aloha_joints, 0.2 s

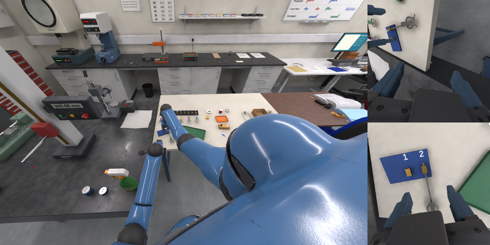R joints 15 46 47 0 -93 3, 665 -369 56, 0 0 -100, -30 -95 0, 70. L joints -46 26 82 -10 -76 -83, 536 -210 96, 48 -27 -83, -63 55 -54, 94. Torso joints 715. Camera 93 -52 793, 55 -45 -71, -63 -77 0
[-0.811, 0.453, 1.434, -0.174, -1.326, -1.452, 1.00, 0.255, 0.796, 0.822, -0.004, -1.615, 0.051, 0.74, 0.715]

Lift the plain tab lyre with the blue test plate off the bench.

[-0.811, 0.453, 1.434, -0.174, -1.326, -1.452, 1.00, 0.255, 0.800, 0.737, 0.001, -1.524, 0.057, 0.32, 0.715]
